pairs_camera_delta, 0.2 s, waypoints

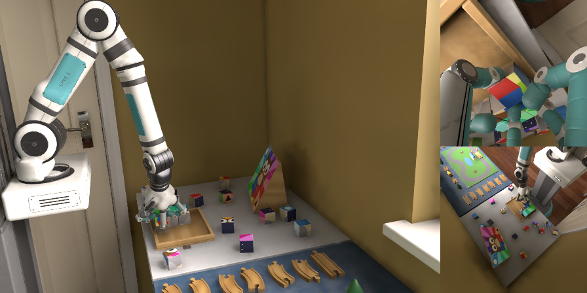R -192 237 1345, -6 79 61, -26 -60 76, 36, tips 0 -31 147, 26 -8 108, 14 19 147, -13 19 146, -25 -8 108. Base. Camera 631, -6 -96 -27

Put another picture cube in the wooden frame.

position x=+0 y=+1 z=+0 rotation rx=+0.0 ry=+0.1 rz=+0.0 grip=-15 thumb thumb_x=+0 thumb_y=+14 thumb_z=-6 index index_x=+0 index_y=+0 index_z=+0 middle middle_x=-3 middle_y=-11 middle_z=-5 ring ring_x=+2 ring_y=-10 ring_z=-4 little little_x=+0 little_y=+0 little_z=+0 | base forward=+0 left=+0 turn_left=+0.0
